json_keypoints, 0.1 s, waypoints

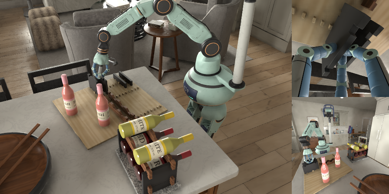R 611 -184 104, 25 5 -97, 95 17 25, 7, tips 0 -16 145, 5 7 142, -6 7 142. Base. Camera 928 1139 954, -34 -73 -60, -90 43 -2
{"arm": {"points": [581.6, -189.4, 220.1, 598.5, -186.2, 100.6, 623.8, -181.7, 107.2], "thumb": [0.0, -15.6, 145.1], "index": [5.1, 7.3, 142.2], "middle": [-5.5, 7.5, 142.0]}, "base": [0.0, 0.0, 0.000]}

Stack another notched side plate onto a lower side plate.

{"arm": {"points": [572.3, -181.8, 262.5, 583.2, -180.6, 141.2, 622.6, -173.1, 151.9], "thumb": [0.0, 12.2, 126.9], "index": [-19.7, -11.7, 117.9], "middle": [18.4, -10.5, 118.7]}, "base": [0.0, -0.1, 0.000]}
